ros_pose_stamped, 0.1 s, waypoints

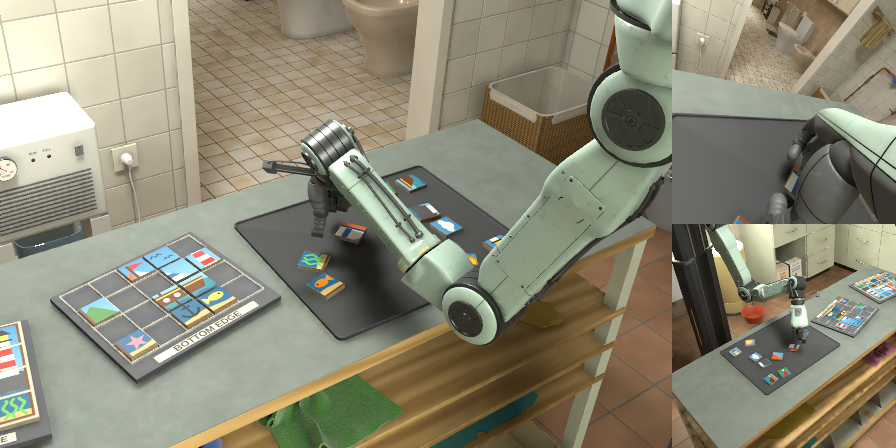R 612 -195 45, 2 1 -100, 36 -93 0, 30, tips 22 22 129, 22 90 130, 8 53 89, -13 48 79. Base. Camera -22 860 891, 41 -71 -57, -85 -52 4
pose: {position: {x: 0.6124, y: -0.1952, z: 0.0455}, orientation: {x: -0.983, y: -0.184, z: -0.010, w: 0.003}}
gripper: {position: 0.0304}
thumb: {thumb_x: 0.0224, thumb_y: 0.0219, thumb_z: 0.1293}
index: {index_x: 0.0221, index_y: 0.0903, index_z: 0.1300}
middle: {middle_x: 0.0082, middle_y: 0.0526, middle_z: 0.0892}
ring: {ring_x: -0.0133, ring_y: 0.0483, ring_z: 0.0794}
base: {forward: 0.0000, left: 0.0000, turn_left: 0.000}

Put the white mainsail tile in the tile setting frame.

pose: {position: {x: 0.5890, y: -0.2266, z: 0.0343}, orientation: {x: -0.993, y: -0.119, z: -0.001, w: 0.001}}
gripper: {position: 0.0298}
thumb: {thumb_x: 0.0224, thumb_y: 0.0216, thumb_z: 0.1294}
index: {index_x: 0.0221, index_y: 0.0899, index_z: 0.1309}
middle: {middle_x: 0.0082, middle_y: 0.0529, middle_z: 0.0878}
ring: {ring_x: -0.0133, ring_y: 0.0483, ring_z: 0.0795}
base: {forward: -0.0001, left: 0.0000, turn_left: 0.001}
